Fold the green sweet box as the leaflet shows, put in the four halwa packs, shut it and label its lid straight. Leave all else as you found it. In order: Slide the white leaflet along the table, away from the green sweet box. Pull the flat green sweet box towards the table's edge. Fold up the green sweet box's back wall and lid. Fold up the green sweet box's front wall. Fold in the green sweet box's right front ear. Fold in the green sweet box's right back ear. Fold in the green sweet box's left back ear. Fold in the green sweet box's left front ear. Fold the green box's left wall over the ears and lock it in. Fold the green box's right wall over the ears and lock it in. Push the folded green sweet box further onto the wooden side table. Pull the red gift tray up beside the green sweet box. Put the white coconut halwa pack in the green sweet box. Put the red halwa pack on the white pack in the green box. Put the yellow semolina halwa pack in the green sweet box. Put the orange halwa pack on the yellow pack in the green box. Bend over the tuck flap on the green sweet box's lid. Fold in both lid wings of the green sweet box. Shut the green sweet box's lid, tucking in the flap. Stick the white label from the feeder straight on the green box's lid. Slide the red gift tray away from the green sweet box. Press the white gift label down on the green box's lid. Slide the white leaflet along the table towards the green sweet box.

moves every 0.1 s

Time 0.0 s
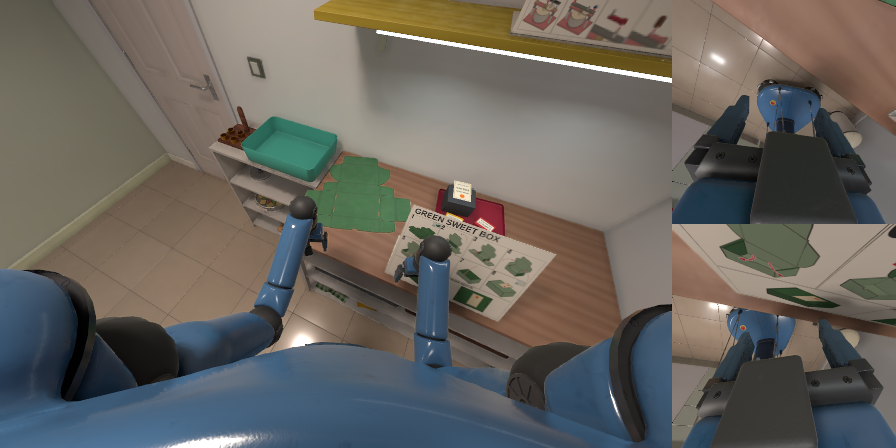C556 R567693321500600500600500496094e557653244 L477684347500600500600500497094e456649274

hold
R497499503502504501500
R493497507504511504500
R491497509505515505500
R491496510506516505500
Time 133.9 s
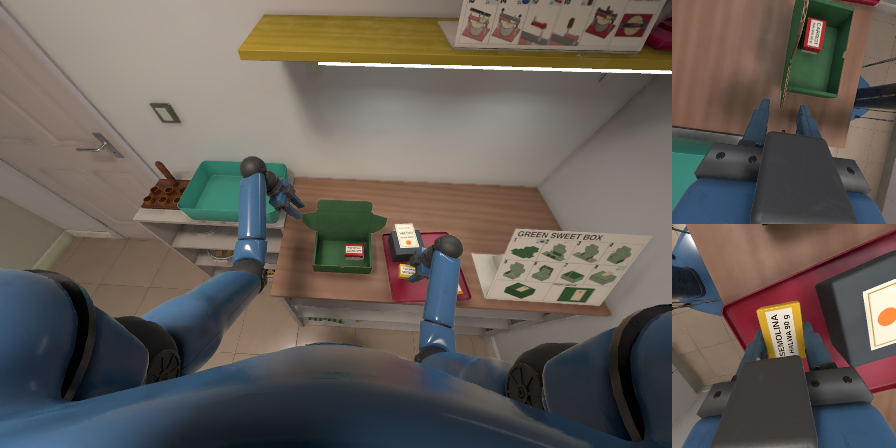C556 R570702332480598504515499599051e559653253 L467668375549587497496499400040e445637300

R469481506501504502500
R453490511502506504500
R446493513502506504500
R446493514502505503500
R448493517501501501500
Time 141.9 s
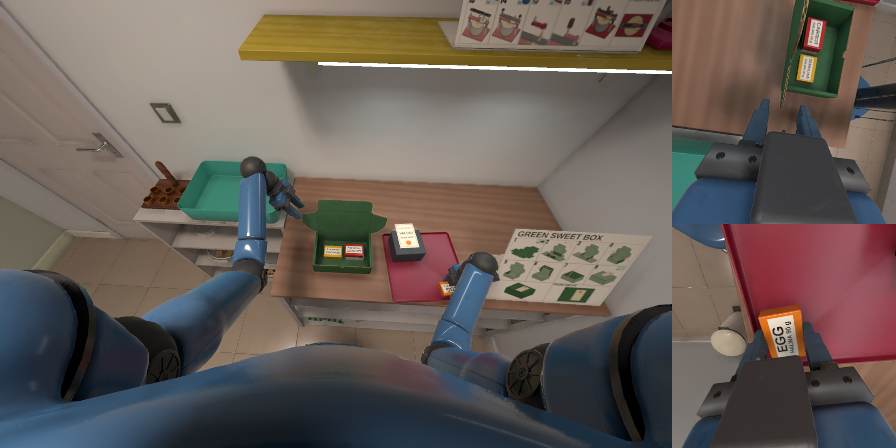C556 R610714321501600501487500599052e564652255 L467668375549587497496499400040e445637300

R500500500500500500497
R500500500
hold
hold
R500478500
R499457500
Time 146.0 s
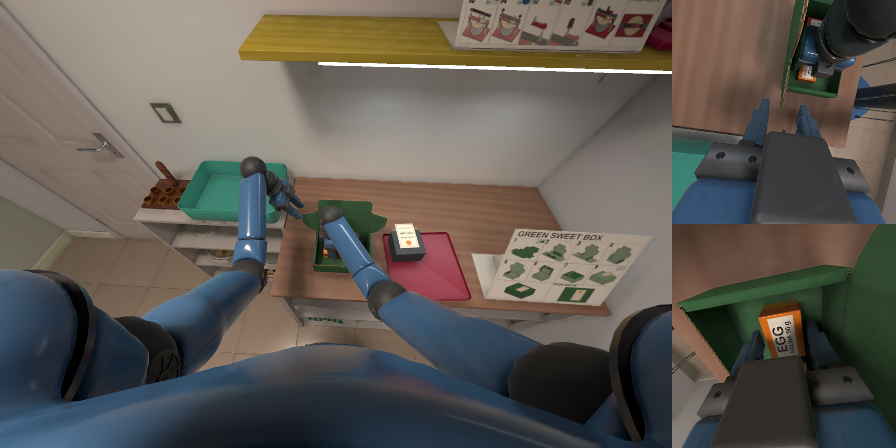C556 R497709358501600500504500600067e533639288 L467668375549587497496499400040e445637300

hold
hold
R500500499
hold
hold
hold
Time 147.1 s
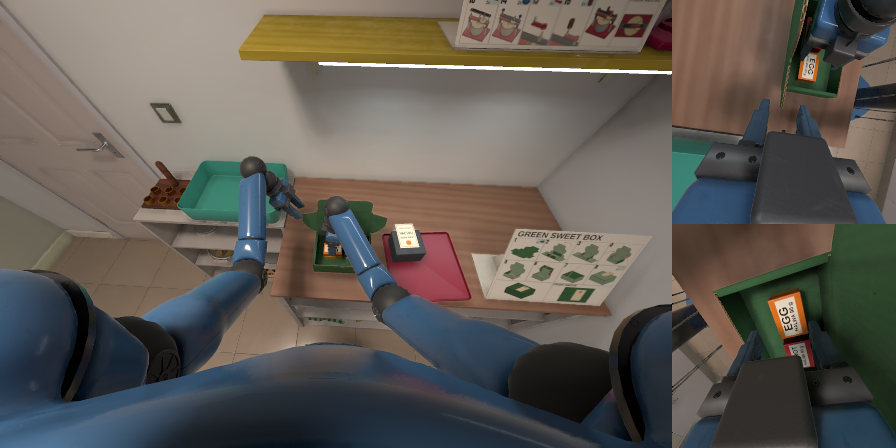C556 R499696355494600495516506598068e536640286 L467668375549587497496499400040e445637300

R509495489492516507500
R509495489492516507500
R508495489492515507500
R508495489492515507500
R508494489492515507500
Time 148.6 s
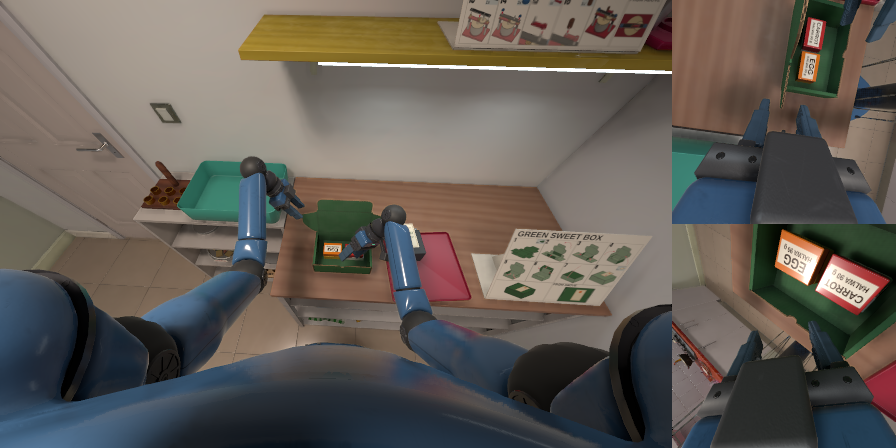C556 R512686340442579480570560539068e553649273 L467668375549587497496499400040e445637300

R511488503490514506500 L499500501
R512486506489514507500
R513484508489513507500
R513484509490513506500 L500499500501500500500
R513484509490514506500
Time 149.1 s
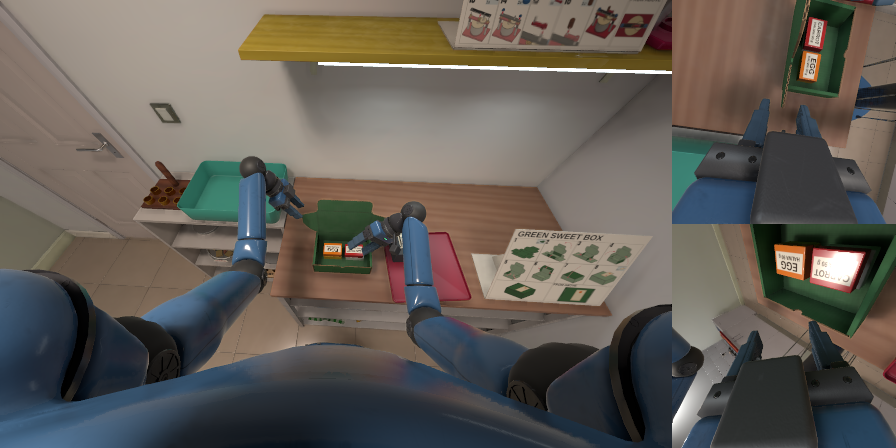C556 R519678344429568482568573507068e558648274 L467668375549587498496500400040e445637299

R513484508489514506500
R513484508489513507500
R513485509490513507500
R513485510490514506500
R513484510490514506500
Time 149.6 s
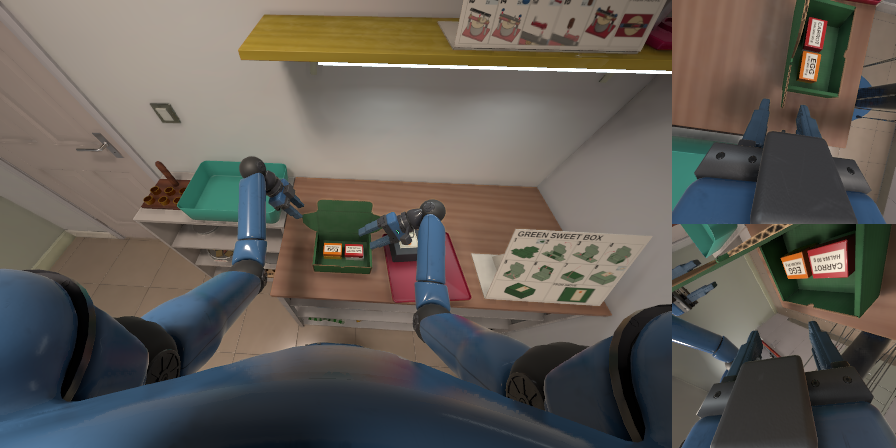C556 R527669349417555490556579474068e562647276 L467668375549587498496500400040e445637299

R513483509490513507500
R513484509489513507500
R514484509489514506500
R514484510490514506500
R513485510490513507500
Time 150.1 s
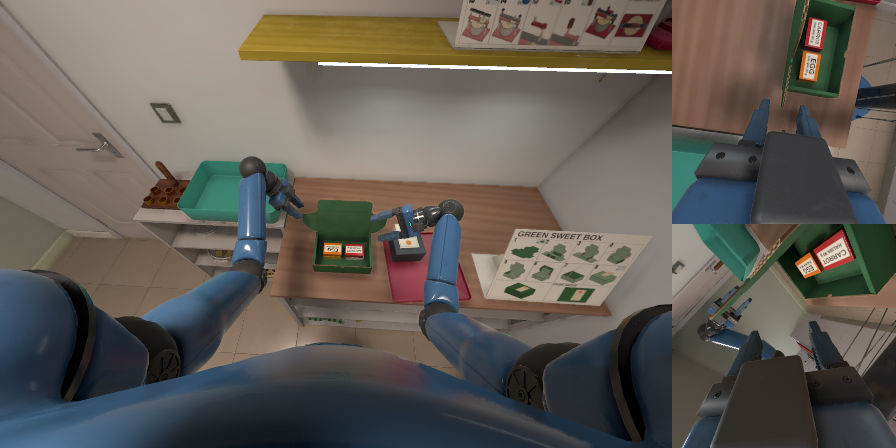C556 R534661355410544503535576446068e565647277 L467668375549587498496500400040e445637300

R513486510489513507500
R509491510487509507500 L500500500
R503496509486505507500
R500498510484503508500
R500499510484503508500
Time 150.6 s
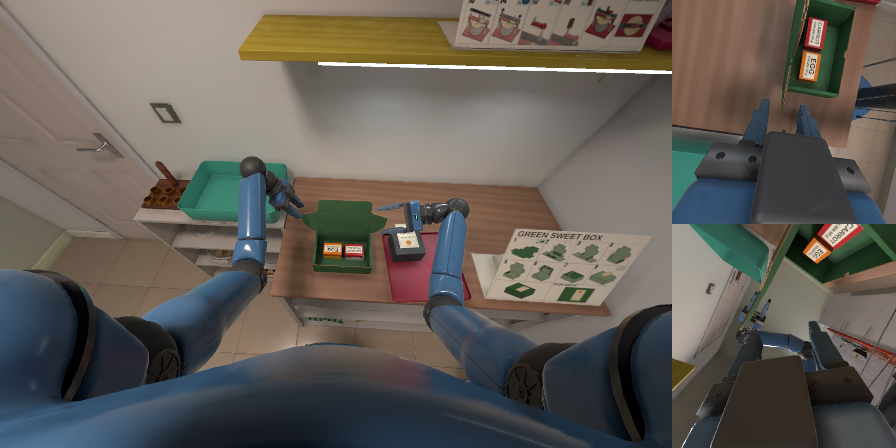C556 R537657360405532504517561423068e568645281 L467668375549587498496500400040e445637300

R500499510484503508500
R500499510484503508500
R500498510484503508500
R500498509484503508500
R500499510484502509500
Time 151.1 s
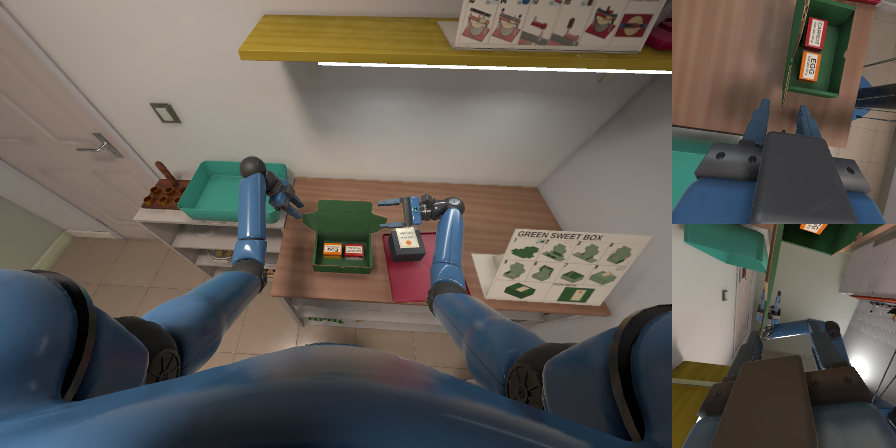C556 R537656366402518501505535407068e571641288 L467668376549587498496500400040e445637300

R500499511484502508500
R500499511484503508500
R500498510484503508500
R500498510484503508500
R500499510486503507500
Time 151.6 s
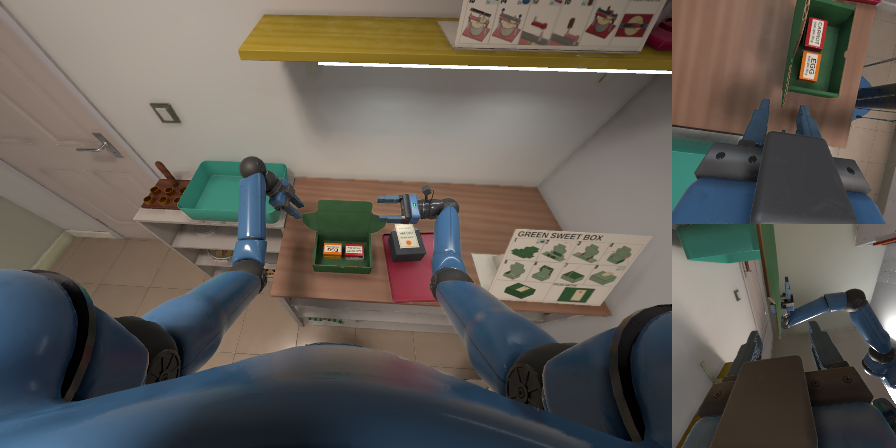C556 R537656372400503503497505400068e573636296 L467668375549587498496500400040e445637299

R500499506491502504500
hold
R500499500500500500500
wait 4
L499499500
hold
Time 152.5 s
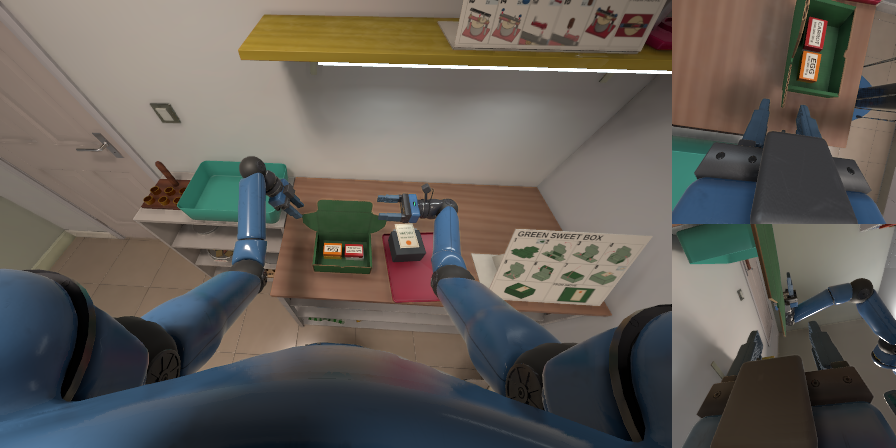C556 R537656373400501504496500400068e573634297 L466668376549587498496500400040e444637300

hold
hold
R492500500500500500460 L506509499500500500488
R484500501 L511519499
R480500502 L513522499
R482500502 L511519500
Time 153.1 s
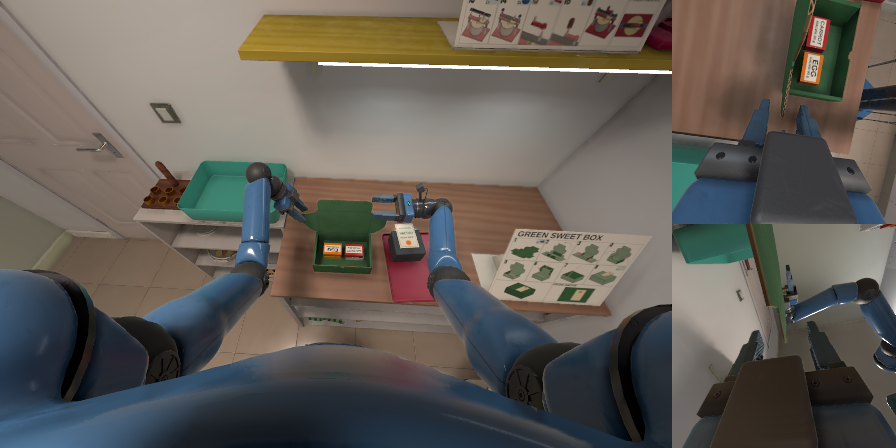C556 R532656374400501504496500400056e570635297 L470674375549587498496500400039e446638298

R489500501 L507512500
R497500500
hold
R500500499
L500500499
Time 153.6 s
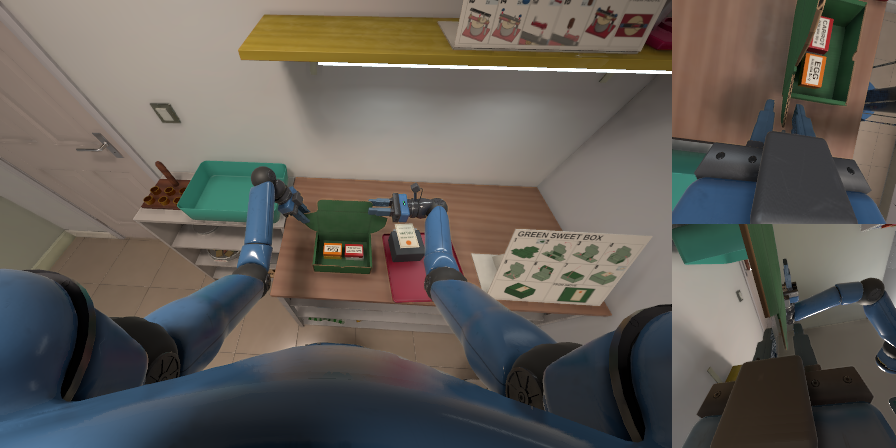C556 R529656374400501504496500400028e569636296 L472677375549587498496500400028e447639298

hold
hold
hold
R500499500500500500494 L500499500500499500494
hold
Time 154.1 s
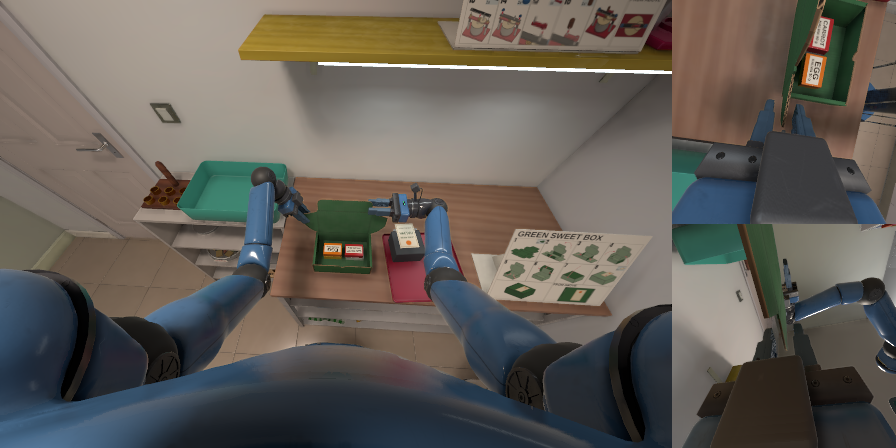C556 R529656374400501504496499400028e569636296 L472677375549587499497500400028e447639297

hold
hold
R500500500500500500494 L500500500500501500494
hold
R500500500500500500494 L500500500500500500494
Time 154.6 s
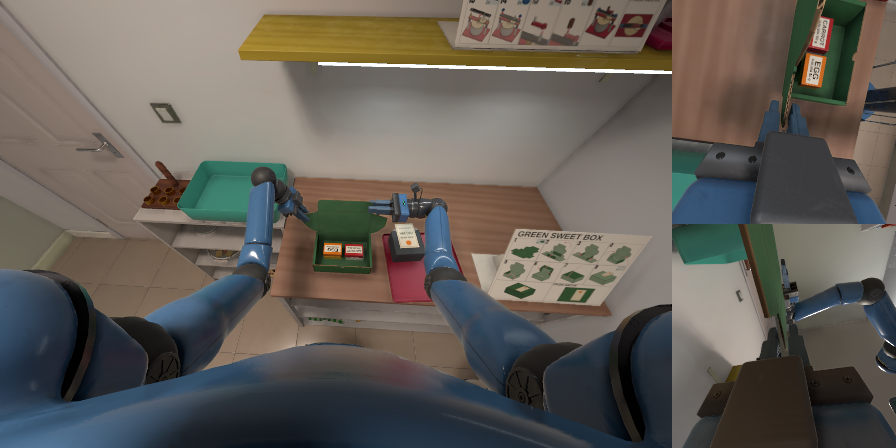C556 R529656374400501504496499400010e569636296 L472677375549587498496500400011e447639298

hold
R500499499500500500497 L500499499500500500497
hold
R500500499500500500497 L500499500500500500497
hold
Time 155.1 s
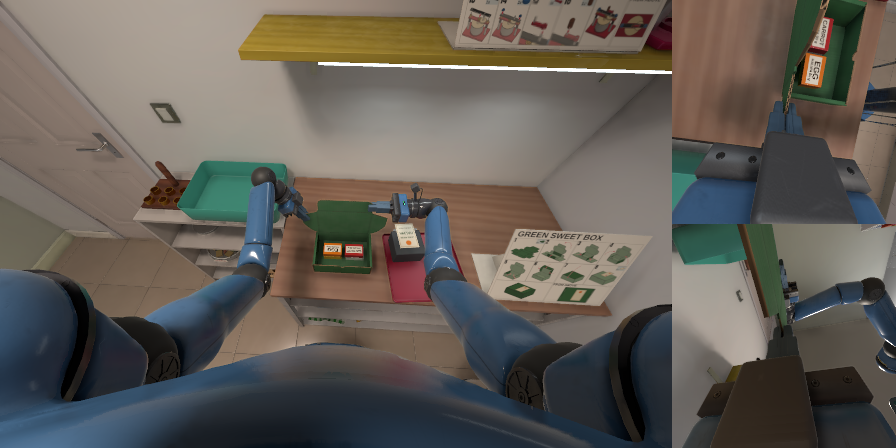C556 R529656374400501504496499400002e569636296 L472678375549587498497500400006e447639298

R500500500
L500499500500500500504
hold
R500500500500499500504
hold
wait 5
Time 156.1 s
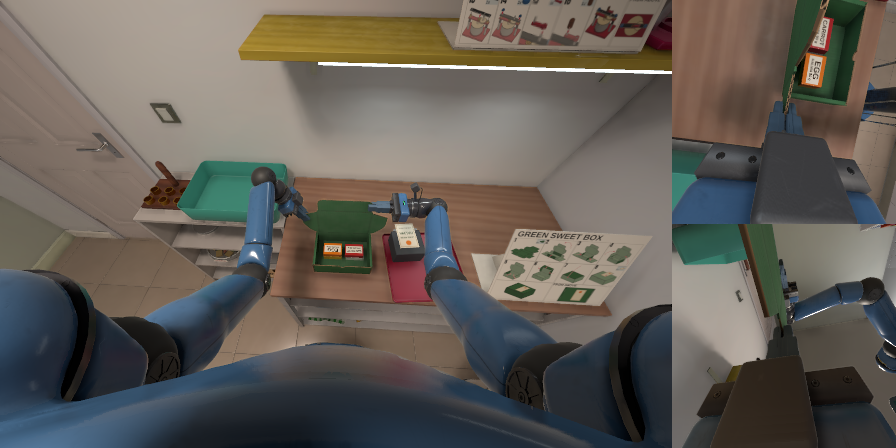C556 R529656374400501503497499400002e569636297 L472678375549587498497500400006e447639298

R500500497508500500500
R500500494516500499500
R500501493519500499500
R500501494519499499500
R500502494519499499500
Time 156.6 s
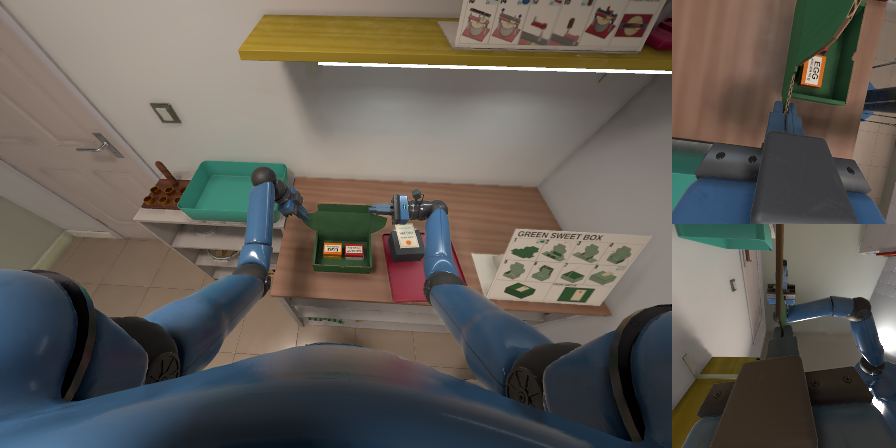C556 R529656372400501504497524403002e569638294 L472678375549587498497500400006e447639298

R500502494520499499500
R500503495520499499500
R500503495520499499500
R500504495520500499500
R500504495520500499500
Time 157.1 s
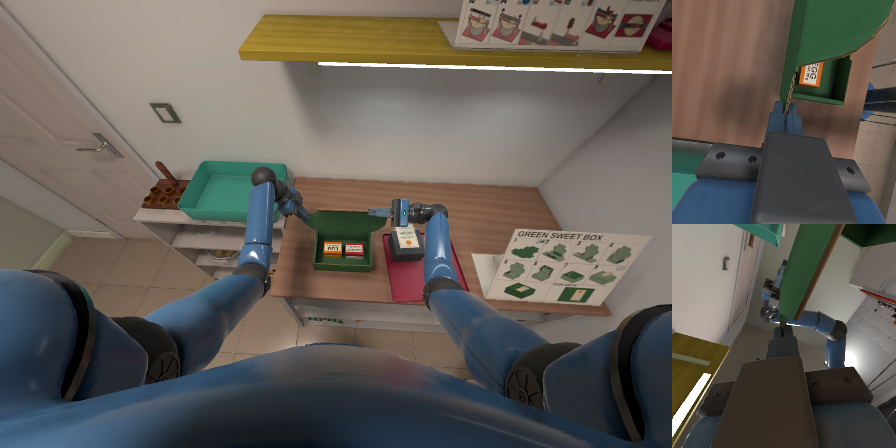C556 R529657369400501504497557418002e568640291 L472678375549587498497500400006e447639298

R500504495520499499500
R500505495520499499500
R500505496519499499500
R500505496519499499500
R500506496519499499500
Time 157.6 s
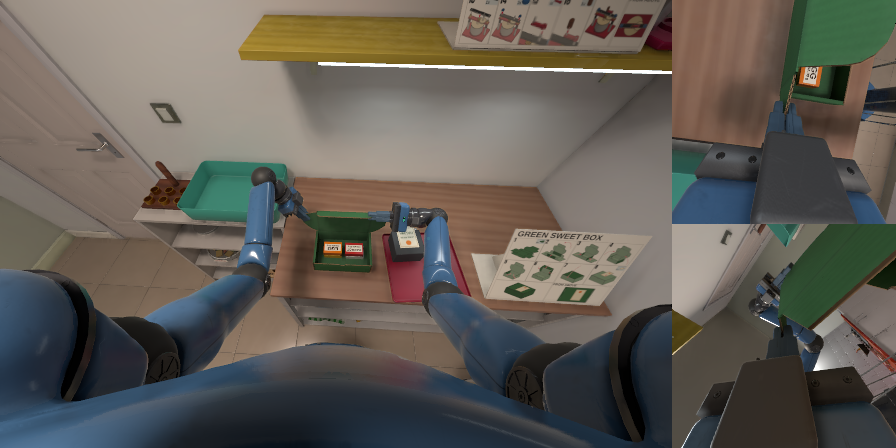C556 R528660366400500504498583444002e568641289 L472678375549587498497500400006e447639298

R500506497519499499500
R500507497519499499500
R500507498519499498500
R500507498519499498500
R500507498519499498500
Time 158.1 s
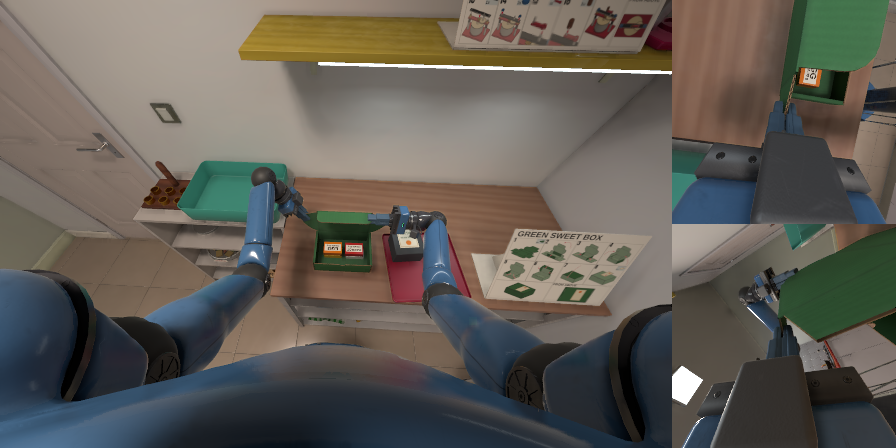C556 R528662365400500504499597476002e568641288 L472678376549587498497500400006e447639298

R500507499519499498500
R500508499519499498500
R500508499519499498500
R500508500519499498500
R500508501518499498500
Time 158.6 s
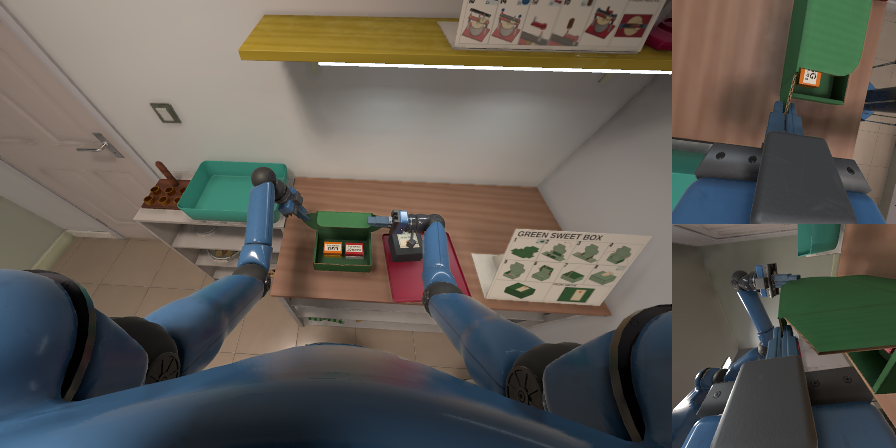C556 R528666365400499504500599513002e568641289 L472678376549587498497500400006e447639298

R500508501518499498500
R500508501518499497500
R500508502518499497500
R500508502519499498500
R500508502519499498500
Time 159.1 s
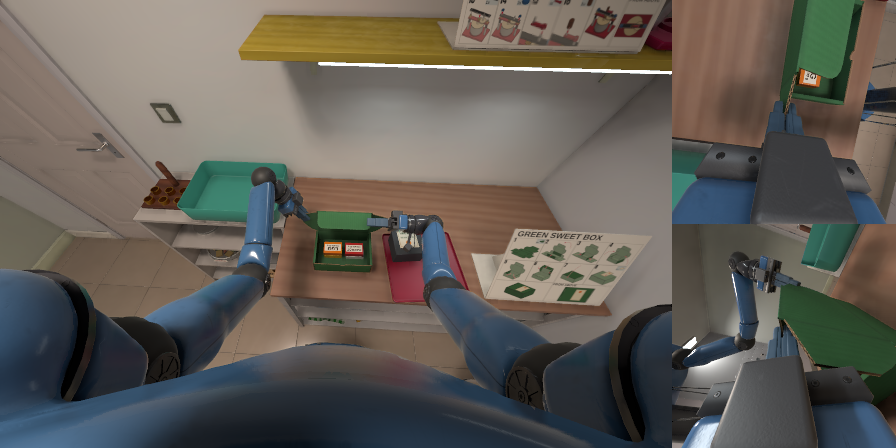C556 R528669366400499504501588547002e569639292 L472678376549587498497500400006e447639298

R500508503518499497500
R500507503517499497500
R500505502510499497500
R500504500503500498500
hold
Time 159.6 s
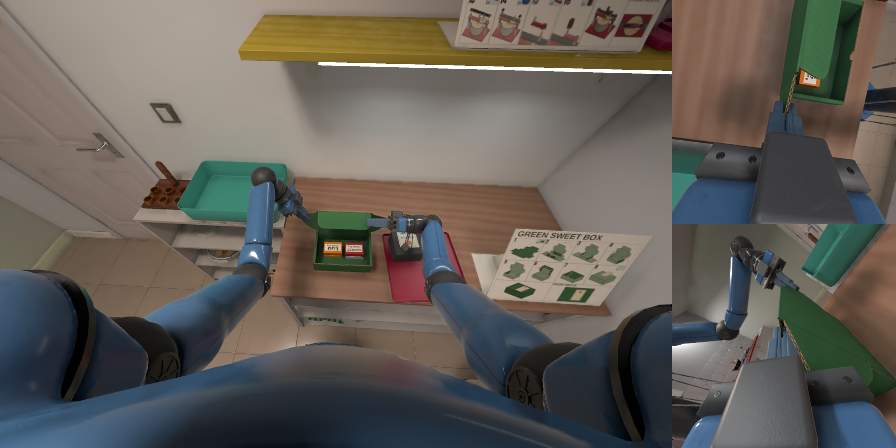C556 R529670367400499504502575567002e569637295 L472678375549587498497500400006e447639298

hold
R500501499492499499520
R500499497484499499500
R500498497481500499500
R500497496481500499500
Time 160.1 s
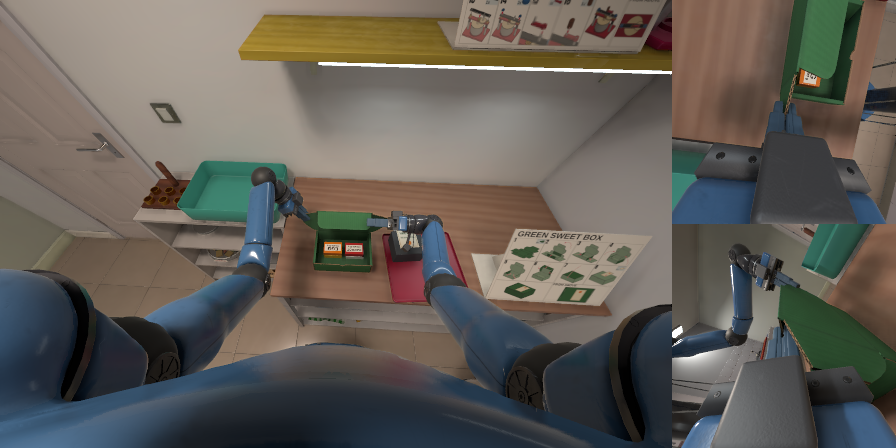C556 R528669366400500504502586552009e569638293 L472678375549587498496500400006e447639298

R500496497481500500500
R500495498482500500500
R502495498484500500500
R504495498486500501500
R513497498490500501500
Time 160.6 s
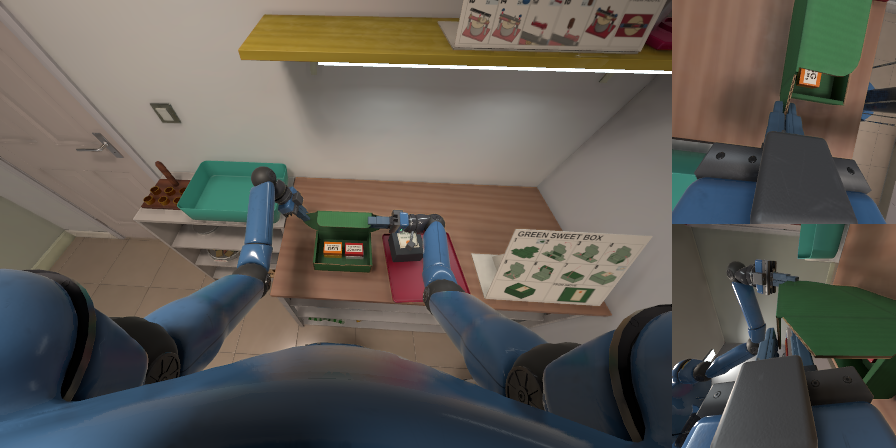C556 R529667365400500504501598522022e569640290 L472677375549587498497500400006e447639298

R521498498495500500500
R521498498502499497500
R516497497507498494500
R511497497511498491500
R507497496514498489500
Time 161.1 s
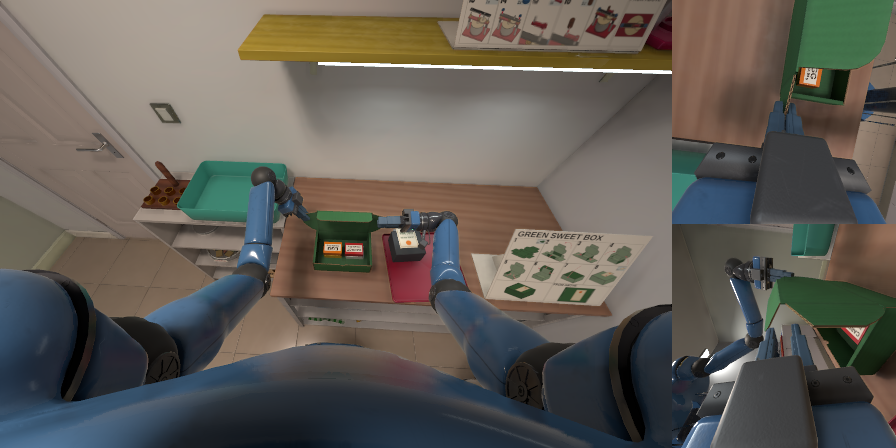C556 R538666364400509502509596527022e572640289 L472677375549587498497500400006e447639297

R505496496515498489500
R505496497514498489500
R506496497514497489500
R506496497514497489500
R506497497514498489500
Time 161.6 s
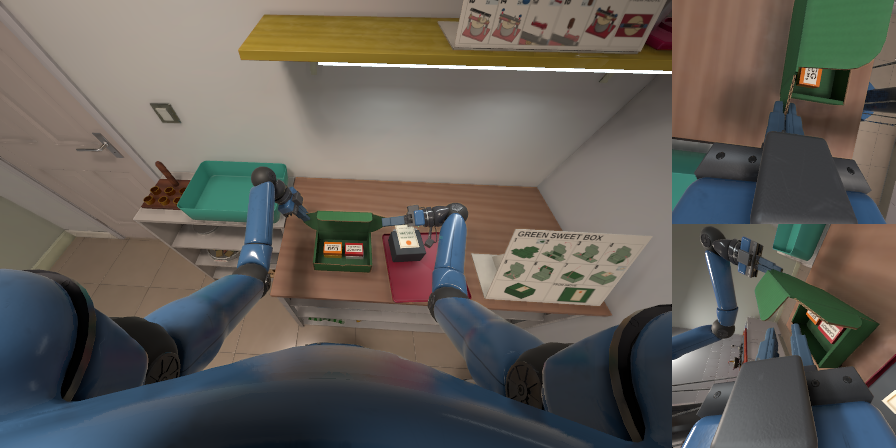C556 R542664362404529503526581553022e571642285 L472678375549587498497500400006e447639298

R506496498514498489500
R506496499514497489500
R506496500514496489500
R506497503513495489500
R505498507512494489500
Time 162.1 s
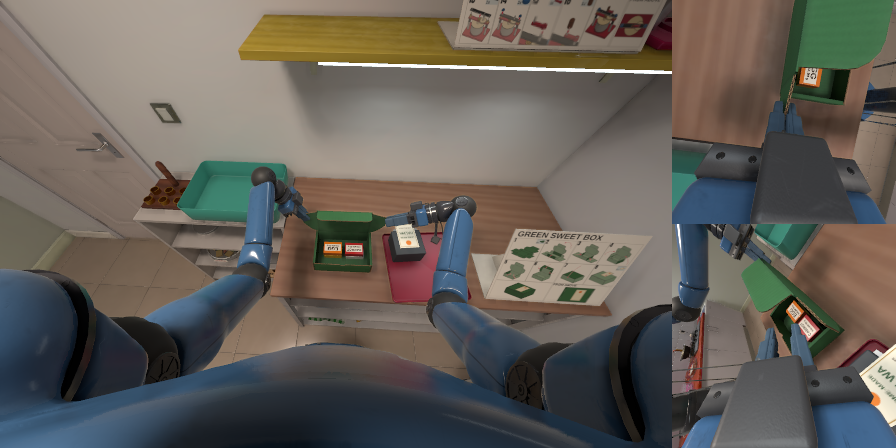C556 R545662362412547508537556574022e570643283 L472677375549587498497500400006e447639298

R505498509511493489500
R505498509511492489500
R505497509512492488500
R505498508511493488500
R503502507509491488500
